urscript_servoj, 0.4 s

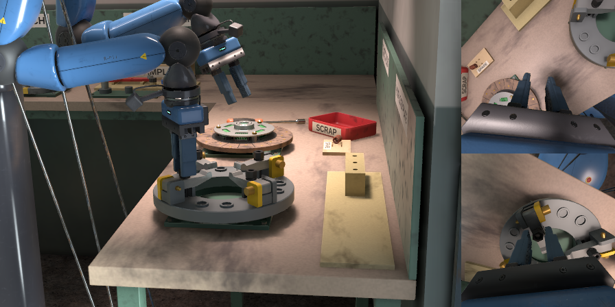R joints 6 -27 126 0 -98 -25, 265 -235 108, 0 0 -100, -32 95 0, 28. L joints -25 -14 125 1 -87 140, 400 66 177, 38 -18 -91, -85 -45 -27, 30. Torso joints 815. Base. Camera 228 -1557 511, 9 96 -28, 99 -10 -2
servoj([0.1091, -0.4777, 2.1985, 0.0020, -1.7183, -0.4341]) # right
rq_move(180) # right
servoj([-0.4300, -0.2399, 2.1857, 0.0100, -1.5105, 2.4395]) # left
rq_move(173) # left
set_torso([0.815])
set_base([0.000, 0.000, 0.0000])

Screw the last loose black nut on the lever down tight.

servoj([0.1018, -0.4752, 2.1985, -0.0038, -1.7241, -1.2120]) # right
rq_move(255) # right
servoj([-0.4297, -0.2406, 2.1862, 0.0105, -1.5094, 2.4393]) # left
